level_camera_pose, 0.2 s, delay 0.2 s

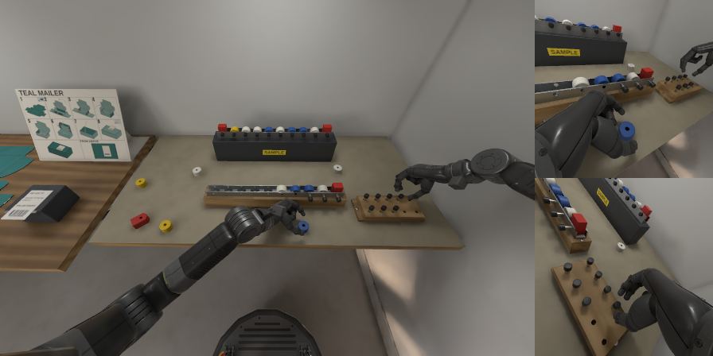R 466 504 402, -5 100 -3, -49 0 87, 27, tips 15 26 124, 24 68 125, 6 68 125, -10 40 66, -22 39 60. L 109 543 311, 73 67 -14, -19 0 -98, 35, tips 15 -12 125, 15 -81 125, 7 -43 74, -10 -40 66, -21 -39 60. Base. Head 0 45. Camera 585, 0 73 68, 100 0 0
R617626351495600497451500587027t500500500i500500500m500500500r500500500l500500500 L527636328573567486481500402035t500500500i500500500m500500500r500500500l500500500 B500500500 E500500

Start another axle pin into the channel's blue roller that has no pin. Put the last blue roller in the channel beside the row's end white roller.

R617629351495600497451500587017t500505500i500496500m500494500 L527640328573567487482501402027t500495500i500507500r500500499
